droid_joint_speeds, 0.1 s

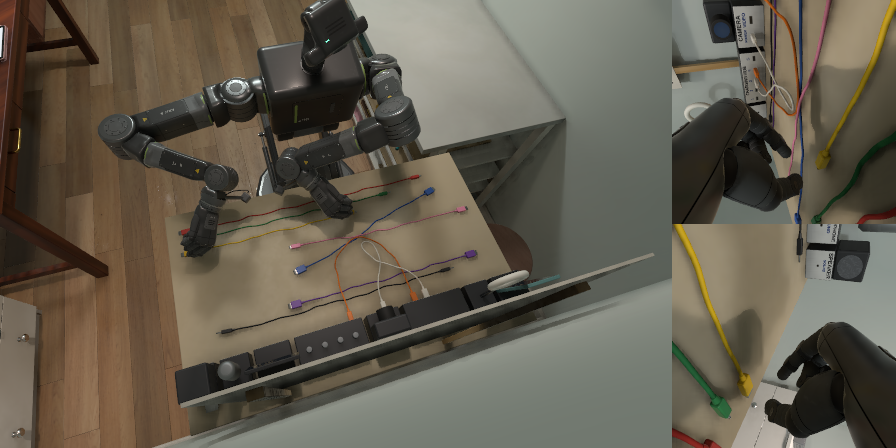R joints 100 84 -87 138 30 -97 30, 438 -458 49, 1 -78 -63, 100 2 -1, 13, tips 15 27 124, 15 66 125, 6 44 74, -10 40 66, -21 39 59. L joints 129 -12 -110 100 81 -115 85, 439 7 50, 1 78 -63, -100 1 0, 9, tips 15 -29 125, 15 -63 126, 6 -43 74, -10 -40 67, -21 -39 60. Torso joints 130. Base. Camera 896 -228 997, -39 18 -90, 30 95 6

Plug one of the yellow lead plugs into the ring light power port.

[-0.19, 0.02, -0.12, 0.00, -0.23, 0.10, 0.17, 0.87, 0.000, 0.000, 0.000, 0.000, 0.000, 0.000, 0.000, 0.000, 0.000, 0.000, 0.000, 0.000, 0.000, 0.000, 0.000, -0.19, -0.06, -0.09, -0.03, -0.12, 0.01, 0.10, 0.90, 0.000, 0.000, 0.000, 0.000, 0.000, 0.000, 0.000, 0.000, 0.000, 0.000, 0.000, 0.000, 0.000, 0.000, 0.000, 0.000, 0.000, 0.000, 0.00]
